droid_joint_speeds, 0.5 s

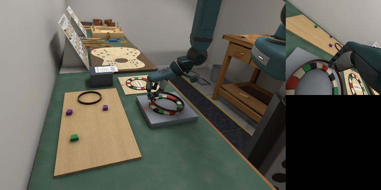R joints -20 51 129 -50 1, 505 179 67, 20 9 -98, 92 32 22, 0, tips 15 41 124, 16 53 126, 6 45 62. Torso joints 778. Base. Camera 376 767 429, 23 -83 -51, -95 -31 6

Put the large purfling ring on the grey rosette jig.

[-0.01, 0.03, -0.11, 0.19, -0.02, 1.00, 0.000, 0.000, 0.000, 0.000, 0.000, 0.000, 0.000, 0.000, 0.000, 0.000, 0.000, 0.000, 0.000]
